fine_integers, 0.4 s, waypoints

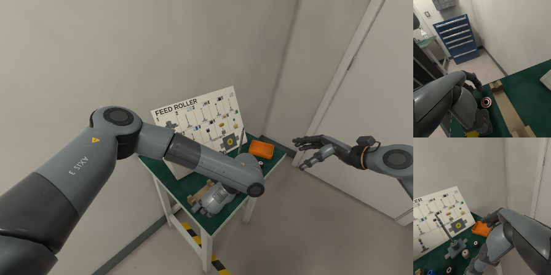R 561 -250 187, 11 74 -66, 99 -15 0, 96, tips 17 -13 122, 29 106 123, 6 107 125, -18 107 121. L 437 55 16, 25 25 -94, 82 -57 7, 24, tips 17 -19 108, 26 -74 109, 6 -44 75, -13 -40 66. Base. Head 7 39. Camera 135 11 571, 77 10 -63, 13 -99 0
56105,-24975,18654,-18604,-16089,-8443,9600,1684,-1271,12193,2906,10596,12350,560,10700,12461,-1797,10679,12108,43693,5474,1622,-26474,-13947,-5190,2404,1749,-1868,10761,2648,-7440,10947,560,-4403,7479,-1313,-4046,6635,0,0,0,1290,6809

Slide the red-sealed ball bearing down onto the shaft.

56105,-24988,18610,-18607,-16088,-8443,9600,1682,-1267,12195,2905,10594,12350,560,10698,12462,-1797,10676,12109,44083,5920,-275,-26492,-13941,-5201,2420,1745,-1801,10745,2636,-7379,10957,560,-4361,7455,-1324,-4047,6629,-20,-1,-3,1285,6807
